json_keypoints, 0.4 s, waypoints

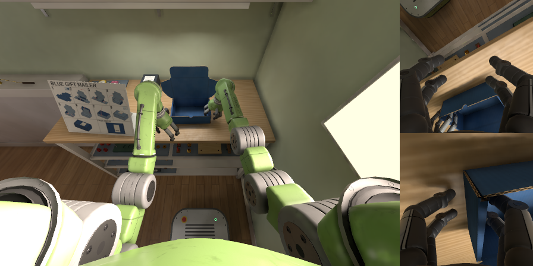R 699 -73 891, 17 20 -96, 1 98 21, 32, tips 19 -24 146, 18 24 147, -18 24 147, -18 -24 146. L 487 162 997, 6 -4 -100, 55 84 0, 68, tips 19 42 147, 18 -42 147, -18 -41 147, -18 41 147. Base. Head 0 55. Camera 107 0 1542, 57 0 -82, 0 -100 0
{"right": {"points": [679.3, -97.1, 1006.8, 698.9, -98.0, 885.6, 699.6, -47.2, 896.4], "thumb": [18.6, -23.7, 146.5], "index": [18.4, 24.2, 146.6], "middle": [-18.4, 24.4, 146.5], "ring": [-18.4, -23.7, 146.4]}, "left": {"points": [479.6, 166.7, 1116.7, 510.8, 198.8, 997.0, 462.5, 125.5, 997.0], "thumb": [18.6, 42.2, 146.7], "index": [18.4, -41.6, 146.8], "middle": [-18.4, -41.3, 146.9], "ring": [-18.4, 41.4, 147.0]}, "base": [0.0, 0.0, 0.000], "head": [0.000, 0.962]}

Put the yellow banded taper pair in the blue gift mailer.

{"right": {"points": [679.4, -97.2, 1113.0, 699.2, -98.2, 991.8, 699.9, -47.1, 1002.8], "thumb": [18.6, -23.6, 146.9], "index": [18.4, 24.0, 146.6], "middle": [-18.4, 24.3, 146.6], "ring": [-18.4, -23.1, 146.6]}, "left": {"points": [479.0, 166.8, 1222.0, 510.3, 199.1, 1102.3, 461.9, 125.5, 1102.2], "thumb": [18.7, 42.4, 146.7], "index": [18.4, -41.9, 146.8], "middle": [-18.4, -40.9, 146.7], "ring": [-18.4, 41.8, 147.0]}}
